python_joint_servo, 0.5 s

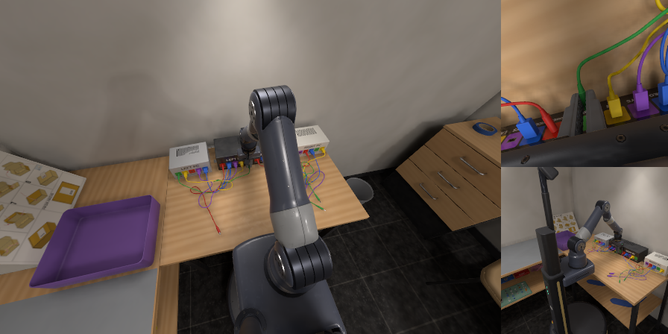R joints -4 55 80 0 43 4, 563 35 54, 3 0 -100, -1 100 0, 8. Torso joints 552. Base. Head -12 53. Camera 15 139 770, 59 -12 -80, -20 -98 0
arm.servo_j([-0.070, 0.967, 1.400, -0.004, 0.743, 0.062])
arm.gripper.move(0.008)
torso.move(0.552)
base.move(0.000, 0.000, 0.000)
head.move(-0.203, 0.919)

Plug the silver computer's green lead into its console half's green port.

arm.servo_j([-0.070, 0.985, 1.367, -0.008, 0.753, 0.056])
arm.gripper.move(0.000)
